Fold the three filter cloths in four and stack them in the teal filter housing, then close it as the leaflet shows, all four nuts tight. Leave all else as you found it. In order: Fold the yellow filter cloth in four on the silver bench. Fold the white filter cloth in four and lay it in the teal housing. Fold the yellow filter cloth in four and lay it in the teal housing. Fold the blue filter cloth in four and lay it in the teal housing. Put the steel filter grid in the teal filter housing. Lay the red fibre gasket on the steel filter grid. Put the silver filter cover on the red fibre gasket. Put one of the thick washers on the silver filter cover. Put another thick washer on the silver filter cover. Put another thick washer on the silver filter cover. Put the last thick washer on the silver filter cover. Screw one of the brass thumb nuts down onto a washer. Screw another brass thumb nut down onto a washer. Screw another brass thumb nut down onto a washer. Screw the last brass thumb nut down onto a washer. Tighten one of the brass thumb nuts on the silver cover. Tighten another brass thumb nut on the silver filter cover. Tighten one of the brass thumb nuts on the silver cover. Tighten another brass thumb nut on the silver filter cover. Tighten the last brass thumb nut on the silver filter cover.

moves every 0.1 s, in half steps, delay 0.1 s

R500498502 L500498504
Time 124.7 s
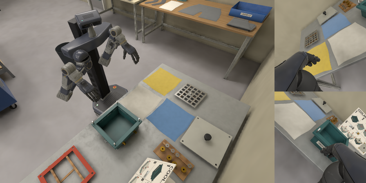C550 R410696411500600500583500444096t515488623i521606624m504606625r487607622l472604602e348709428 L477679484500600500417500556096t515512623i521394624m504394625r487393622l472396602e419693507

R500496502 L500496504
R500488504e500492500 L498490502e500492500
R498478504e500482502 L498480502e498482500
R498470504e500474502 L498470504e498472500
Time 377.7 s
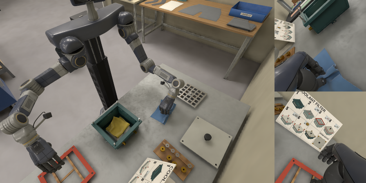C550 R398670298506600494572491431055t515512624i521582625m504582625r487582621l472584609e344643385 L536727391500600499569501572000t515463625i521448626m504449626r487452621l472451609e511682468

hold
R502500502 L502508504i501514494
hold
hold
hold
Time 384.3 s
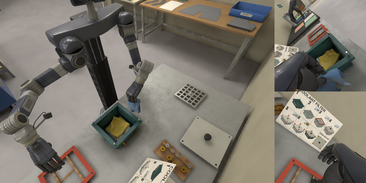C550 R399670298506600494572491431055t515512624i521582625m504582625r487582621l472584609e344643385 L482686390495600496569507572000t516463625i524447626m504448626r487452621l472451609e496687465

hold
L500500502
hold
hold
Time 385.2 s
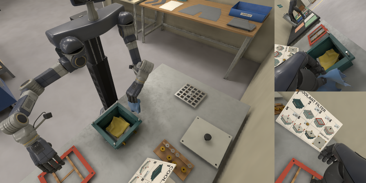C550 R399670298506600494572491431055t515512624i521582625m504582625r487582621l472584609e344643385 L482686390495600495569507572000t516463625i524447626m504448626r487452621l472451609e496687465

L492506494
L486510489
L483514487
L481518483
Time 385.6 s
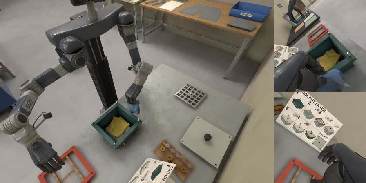C550 R399670298506600494572491431055t515512624i521582625m504582625r487582621l472584609e344643385 L480687388495600495569507572000t516463625i524447626m504448626r487452621l472451609e495687465

L479518481
L477518481
L477520481
L477520481500500498500
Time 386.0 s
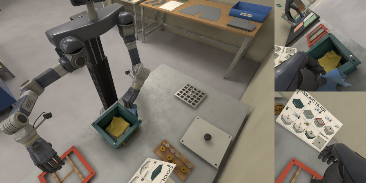C550 R399670298506600494572491431055t515512624i521582625m504582625r487582621l472584609e344643385 L475692383495600496569506572000t516463625i524447626m504448626r487452621l472451609e493687464

L477520479
L479520479500500498500
L479520481
L477520481502500498500
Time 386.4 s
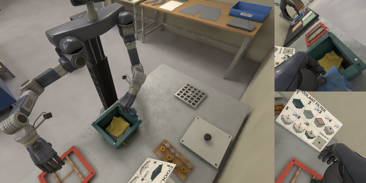C550 R399670298506600494572491431055t515512624i521582625m504582625r487582621l472584609e344643385 L470697378497600496569505572000t516463625i524447626m504448626r487453621l472451609e492687462

L477520481502500498500
L477520481502500498500
L479520481502500498500
L479520481502500496500
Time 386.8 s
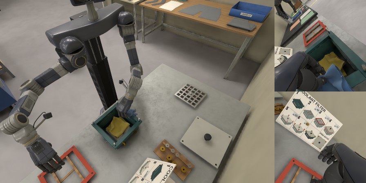C550 R399670298506600494572491431055t515512624i521582625m504582625r487582621l472584609e344643385 L466702373498600499569502572000t516463625i524447626m504448626r487453621l472451609e490685460

L479520481502500496500
L479522481502500498500
L479522481502500498500
L479522481502500496500
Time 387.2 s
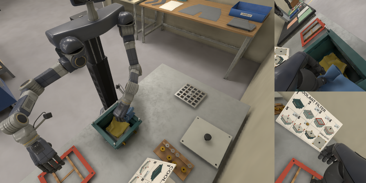C550 R398670298506600494572491431055t515512624i521582625m504582625r487582621l472584609e344643385 L461707368501600501569499572000t516463625i524447626m504448626r487453621l472451609e488683456

L477522481504500496500
L477520481
L477518481502500498500
L479518481502500496500
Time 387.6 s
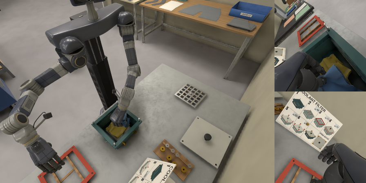C550 R398670297506600494572491431055t515512624i521582625m504582625r487582621l472584609e344643385 L456712363503600504569495572000t516463625i524448626m504448626r487453621l472451609e485680452

L477518479
L479516481502500498500
L481512485
L485508487500500498500
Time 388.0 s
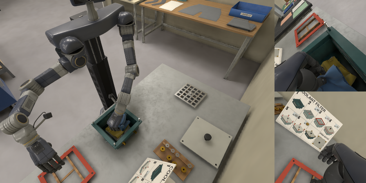C550 R398670298506600494572491431055t515512624i521582625m504582625r487582621l472584609e344643385 L452716359505600506569492572000t516463625i524448626m504448626r487453621l472451609e482676448

L490504490
L494502498
hold
hold
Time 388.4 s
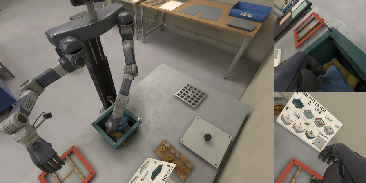C550 R398670298506600494572491431055t515512624i521582625m504582625r487582621l472584609e344643385 L450718357506600506569491572000t516463625i524448626m504448626r487453621l472451609e481673445

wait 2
L500498502
L498500500498500502500
L496500500494500506500
L496500500494498506500
L498500500494498504500
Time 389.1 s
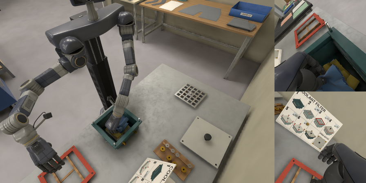C550 R398670297506600494572491431055t515512624i521582625m504582625r487582621l472584609e344643385 L449718356504600504569494572000t516463625i524448626m504448626r487453621l472451609e481674446

L498500500496500504500
hold
hold
hold
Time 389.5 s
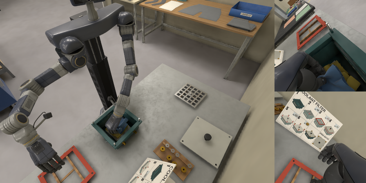C550 R399670298506600494572491431055t515512624i521582625m504582625r487582621l472584609e344643385 L449718355501600502569498572000t516463625i524448626m504448626r487453621l472451609e481675447

L498494504t502478491i496511495m500506496r500499501l500498501
L498492502t500490496i497502498m500499498r500492501l499493501
L498488502498500500500t500504498i498492499m500490499r500486501l500487501
L498484502t500509500i500489500m500488500r500485500l501484500
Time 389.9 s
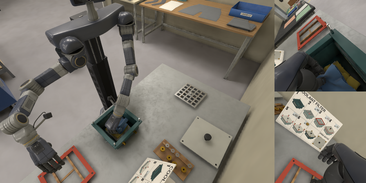C550 R399670298506600494572491431055t515512624i521582625m504582625r487582621l472584609e344643385 L449717355501600502569498572000t515462625i521446626m504447626r487450622l472449610e481675447

L500484502498500502500t500511500i500489500m500489500
L500482502496500504500t500507501i500494500m500495500r500495499
L500480504i500499500
L500480504498500502500
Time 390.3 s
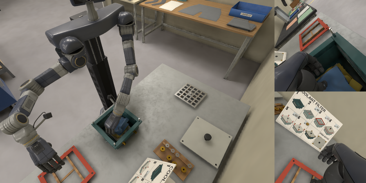C550 R399670297506600494572491431055t515512624i521582625m504582625r487582621l472584609e344643385 L448714355499600499569501572022t515471624i521435625m504435625r487435622l473433610e481675447

L500482504498500502500t500499500
L500484504498500502500
L500488504
L500490502498500500500
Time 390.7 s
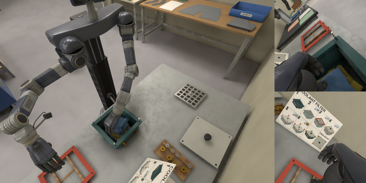C550 R399670298506600494572491431055t515512624i521582625m504582625r487582621l472584609e344643385 L448710355498600498569503572021t515471625i521435626m504435625r487435621l473433610e482675447

L500492502
hold
hold
L502486504500500502500
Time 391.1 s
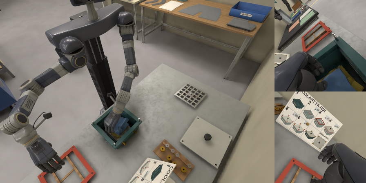C550 R399670298506600494572491431055t515512624i521582625m504582625r487582621l472584609e344643385 L448709355498600497569503572021t515471624i521435626m504435625r487435621l473433610e482675447

L502468504
L504450506498500502500
L506442510
L513440514498500500500
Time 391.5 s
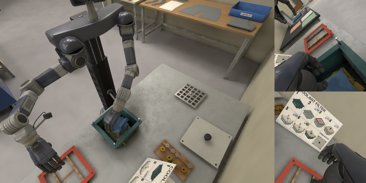C550 R399670297506600494572491431055t515512624i521582625m504582625r487582621l472584609e344643385 L449702355497600497569505572021t515471624i521435626m504435625r487435621l473433610e482674447

L519440517498498500500
L529442521500496500500
L537446527502494500500
L549450534502490500500
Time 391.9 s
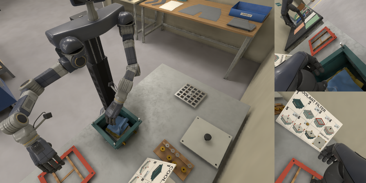C550 R398670298506600494572491431055t515512624i521582625m504582625r487582621l472584609e344643385 L454689359497600496568505574021t515471624i521435626m504435625r487435621l473433610e485673446

L558456538500486500500
L560464540500486500500
L558472538500486500500
L549480532500488500500
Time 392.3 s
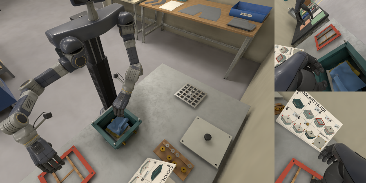C550 R399670298506600494572491431055t515512624i521582625m504582625r487582621l472584609e344643385 L466680366497600495560506580021t515471624i521435626m504435625r487435621l473433610e490675449

L537488525502492500500
L519494515
hold
hold
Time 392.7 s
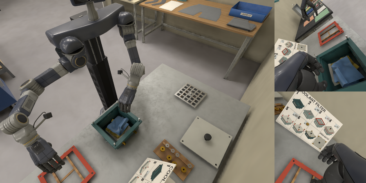C550 R399670298506600494572491431055t515512624i521582625m504582625r487582621l472584609e344643385 L473678370497600496556505583021t515471624i521435626m504435625r487435621l473433610e493677451

L500498502
Lt500495500i500505500m500504500r500504500l500505500
L498498504500496500500i500506500m500505500l500506500
L494500504500490500500t500495500i500506500m500505500r500504500l500506500
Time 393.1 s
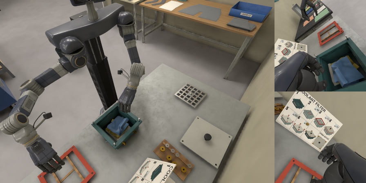C550 R398670298506600494572491431055t515512624i521582625m504582625r487582621l472584609e344643385 L473678370497600496555505583016t515469625i521438626m504437625r487437621l473435610e493677451

L490502502498484500500i500502500m500501500r500504500
L488502502498478500500t501491497i500505498m500502499
L486504505500476500500t500497499i500502499m500501500
L484506505500474500500t500501500i500499500m500502500
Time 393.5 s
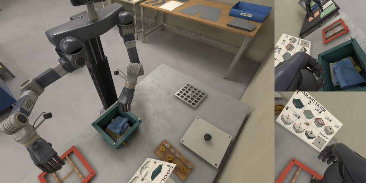C550 R399670298506600494572491431055t515512624i521582625m504582625r487582621l472584609e344643385 L471678370497600495543506590005t516461623i521444625m504440625r487441621l473440610e491679453

L484508503500472500500i500498501
L484508503500472500500
L486510503500472500500
L486512505500472500500
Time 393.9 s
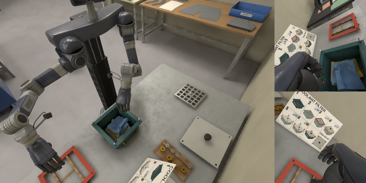C550 R399670298506600494572491431055t515512624i521582625m504582625r487582621l472584609e344643385 L467681370498600495524505597007t515464624i521442625m504442625r487442621l473440610e488681454

L486510505500472498500
L486512505500472498500
L486514505500472500500
L486514503500472500500
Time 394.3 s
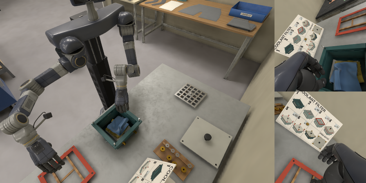C550 R398670298506600494572491431055t515512624i521582625m504582625r487582621l472584609e344643385 L465684371500600495502505600007t515464624i521442625m504442625r487442621l473440610e484683456

L488514502500472500500
L488516504500472500500
L486518505500472500500
L486518505500472500500
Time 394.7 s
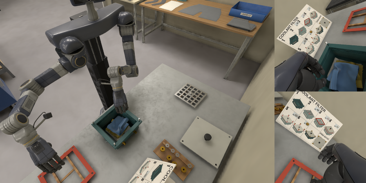C550 R399670298506600494572491431055t515512624i521582625m504582625r487582621l472584609e344643385 L462686371501600495484505599007t515464624i521442625m504442625r487442621l473440610e481684457

L488516504500474498500
L488516504500472498500
L488518504500468500500
L486518503498466500500
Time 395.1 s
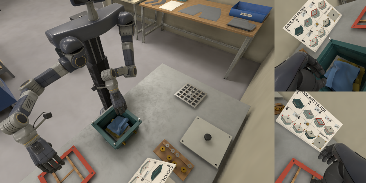C550 R399670298506600494572491431055t515512624i521582625m504582625r487582621l472584609e344643385 L459691371502600496460505592007t515464624i521442625m504442625r487442621l473440610e477685457

L486520505498466500500
L486522505500466500500
L488526504500468500500
L490528504500472500500
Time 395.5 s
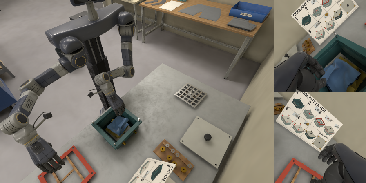C550 R398670298506600494572491431055t515512624i521582625m504582625r487582621l472584609e344643385 L457695371503600496440505580007t515464624i521442625m504442625r487442621l473440610e472684456

L492534504500480500500
L496538504500488500500
L498548504
L500554504
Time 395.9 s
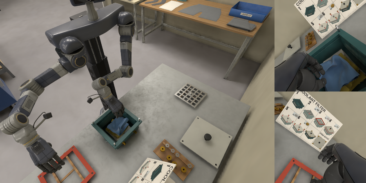C550 R398670298506600494572491431055t515512624i521582625m504582625r487582621l472584609e344643385 L455704371504600496428505569007t515464624i521442625m504442625r487442621l473440610e469684456

L500550502
L500538502
L500520504
hold
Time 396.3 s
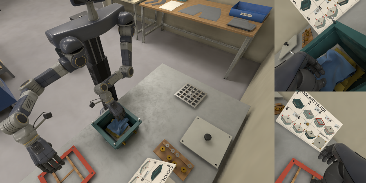C550 R399670298506600494572491431055t515512624i521582625m504582625r487582621l472584609e344643385 L455714372504600497428505569007t515464624i521442625m504442625r487442621l473440610e470686459

L500498502
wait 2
L502498500498500498500
L506498496
L510498492496500496500
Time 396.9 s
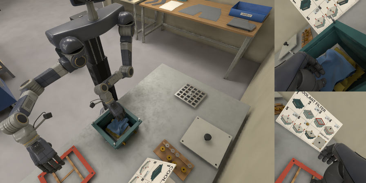C550 R399670298506600494572491431055t515512624i521582625m504582625r487582621l472584609e344643385 L455715371504600496428506569007t515464624i521442625m504442625r487442621l473440610e470686459

L512498490494500494500
L516498487494500492500
L517498485494500492500
L517498485492500492500
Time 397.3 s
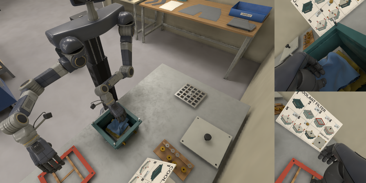C550 R399670298506600494572491431055t515512624i521582625m504582625r487582621l472584609e344643385 L458714368508599492429511569007t515464624i521442625m504442625r487442621l473440610e471686459

L517498485492500492500
L517498485492500492500
L517498485492500492500
L518498487492500492500
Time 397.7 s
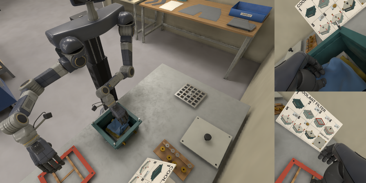C550 R399670298506600494572491431055t515512624i521582625m504582625r487582621l472584609e344643385 L462714364514598487429519568007t515464624i521442625m504442625r487442621l473440610e472686458

L518498487492500492500
L518498487492500490500
L517498485492500490500
L518498487492500492500
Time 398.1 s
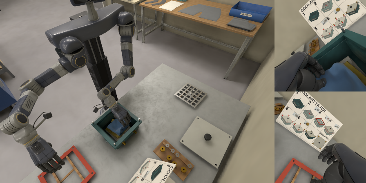C550 R399670298506600494572491431055t515512624i521582625m504582625r487582621l472584609e344643385 L466714360520596481431528567007t515464624i521442625m504442625r487442621l473440610e473685458

L516498489492500494500
L512498494494500494500
L508498496496500496500
hold
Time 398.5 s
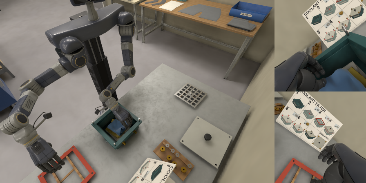C550 R399670298506600494572491431055t515512624i521582625m504582625r487582621l472584609e344643385 L469714357525594476433535565007t515464624i521442625m504442625r487442621l473440610e474685458

hold
hold
L498484504502500502500t500503500i500497500m500497500r500497500l500496500
L496466506504500504500t500512500i500488500m500489500r500489500l500489500
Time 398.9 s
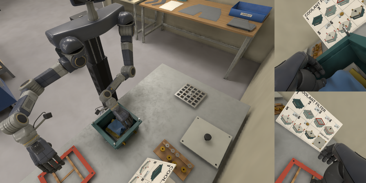C550 R398670298506600494572491431055t515512624i521582625m504582625r487582621l472584609e344643385 L470714356526594476433535565008t515464624i521442625m504442625r487442621l473440610e474685457

L496446506506500506500t500517500i500483500m500484500r501487500l501488500
L496432508508500510500r500489500l501490500
L500416512511500514500t500507500r500492500l500492499
L507410518513500514500
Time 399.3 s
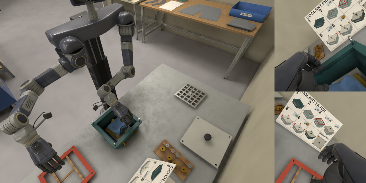C550 R398670298506600494572491431055t515512624i521582625m504582625r487582621l472584609e344643385 L469701358520596481431528567040t515480624i521426625m504426625r488428621l473426610e473683455

L515416523515500513500
L525428529513500514500l500499500
L533440537510500510500
L540452542508500508500
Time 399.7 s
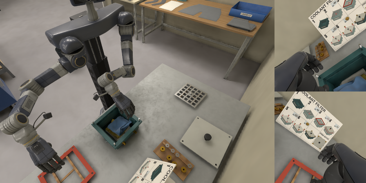C550 R398670297506600494572491431055t515512624i521582625m504582625r487582621l472584609e344643385 L472686362511599489429515569042t515481624i521425625m504425625r487424621l473423609e474678450

L538468539506498506500
L529480531504500504500
L515490519
hold
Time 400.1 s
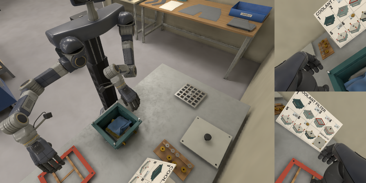C550 R399670298506600494572491431055t515512624i521582625m504582625r487582621l472584609e344643385 L480678370506600494428509569042t515481624i521425625m504425625r487424621l473422609e478678450

hold
L500498502
hold
hold
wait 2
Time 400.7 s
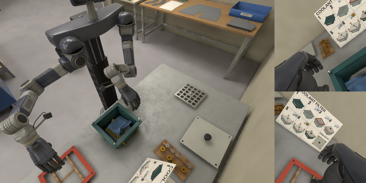C550 R398670297506600494572491431055t515512624i521582625m504582625r487582621l472584609e344643385 L480678370506600494428509569042t515481624i521425625m504425625r487424621l473422609e478678450

L500498502
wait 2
L516498509500498500500
L533498517
L551500526500496500500
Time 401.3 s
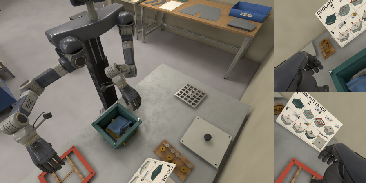C550 R398670297506600494572491431055t515512624i521582625m504582625r487582621l472584609e344643385 L481678371506600494428509569042t515481624i521425625m504425625r487424621l473422609e478678450

L565500531500494500500
L576500537500494502500
L584500541502494502500
L586500543502494500500
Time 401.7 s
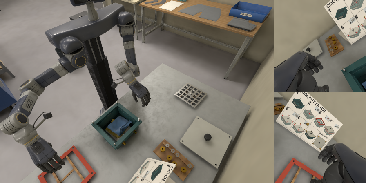C550 R399670298506600494572491431055t515512624i521582625m504582625r487582621l472584609e344643385 L497678378506600494425508566042t515481624i521425625m504425625r487424621l473422609e484682454

L586500543500494500500
L586500543500494500500
L584502541502494500500
L584502541502494502500
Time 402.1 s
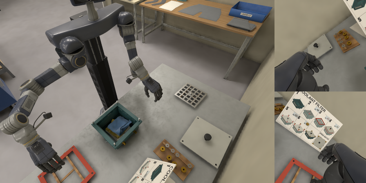C550 R399670298506600494572491431055t515512624i521582625m504582625r487582621l472584609e344643385 L514678385505600495423507563042t515481624i521425625m504425625r487424621l473422609e490685459

L584500543500494502500
L584500545500494500500
L584502545502496500500
L584504545502496502500
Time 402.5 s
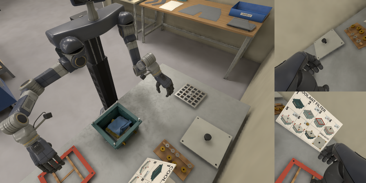C550 R399670298506600494572491431055t515512624i521582625m504582625r487582621l472584609e344643385 L534679395505600497420506559042t515481624i521425625m504425625r487424621l473422609e496686463

L586506547500494502500
L588508549500494502500
L588510551502494502500
L588512553502494502500
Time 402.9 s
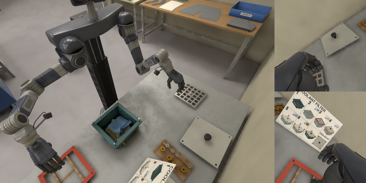C550 R399670298506600494572491431055t515512624i521582625m504582625r487582621l472584609e344643385 L554681405503600498417503556042t515481624i521425625m504425625r487424621l473422609e502686466

L588516551500494502500
L586520551500494502500
L582522549502496502500
L578524545502496500500
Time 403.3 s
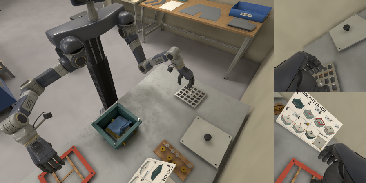C550 R399670298506600494572491431055t515512624i521582625m504582625r487582621l472584609e344643385 L570684414501600499415501553042t515481624i521425625m504425625r487424621l473422609e508685470

L572528541500494500500
L564534538
L557540534500496500500
L547552528
